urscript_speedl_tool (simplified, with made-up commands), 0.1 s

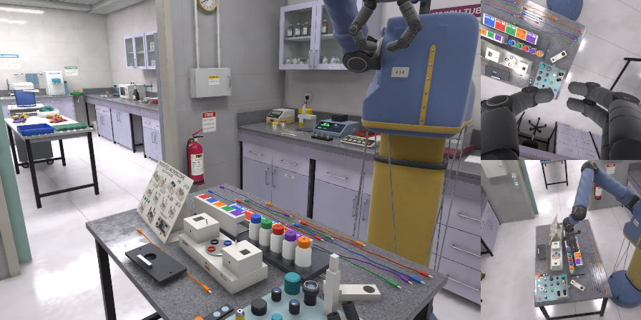R 340 -34 839, 0 100 0, 84 0 -54, 22, tips 0 -23 158, 15 21 160, -15 21 160. Base. Camera 690, 0 27 96, 100 1 0

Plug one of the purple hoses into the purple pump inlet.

speedl(in_tool([-0.010, 0.013, 0.002, 0.00, 0.00, 0.00]), a=5)
rq_move(219)
set_thumb([0.000, 0.000, 0.000])
set_index([0.000, 0.000, 0.000])
set_middle([0.000, 0.000, 0.000])
set_base([-0.014, -0.015, -0.08])
